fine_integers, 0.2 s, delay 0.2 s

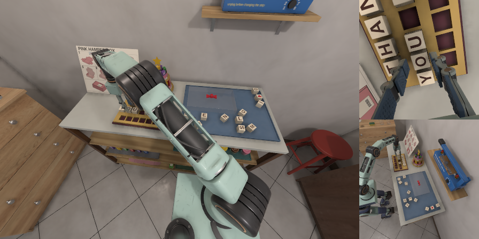R 450 517 896, 1 0 -100, -100 4 -1, 43. Base. Camera -7 144 1431, 59 7 -81, 12 -99 0
44989,51749,89650,-21787,22579,-58,4308,0,0,0

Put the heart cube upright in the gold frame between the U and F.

47125,43781,92563,-22091,22535,-279,4308,-10,-18,0
